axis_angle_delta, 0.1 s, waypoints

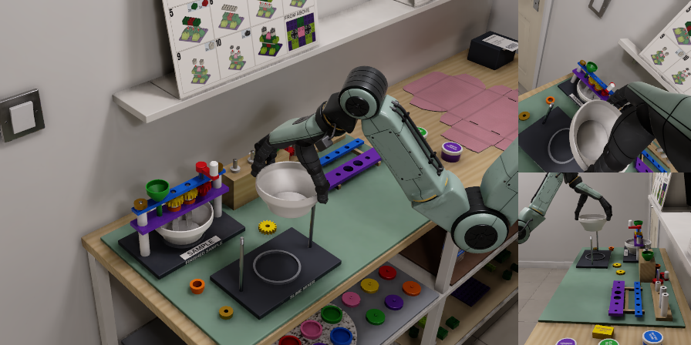R 573 168 233, -1 0 -100, 99 -12 0, 115, tips 19 -18 144, 27 132 146, 5 131 148, -16 126 146. Base. Camera 115 1134 1000, 39 -72 -57, -87 -49 3

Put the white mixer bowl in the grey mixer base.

position: 0.4 1.4 -4.0; rotation: 0.26 -0.74 0.62 0.4; thumb: -0.1 0.8 0.1; index: 0.0 -1.0 0.4; middle: 0.0 -0.6 0.1; ring: 0.0 -0.3 0.0
base: 0.0 0.0 0.0
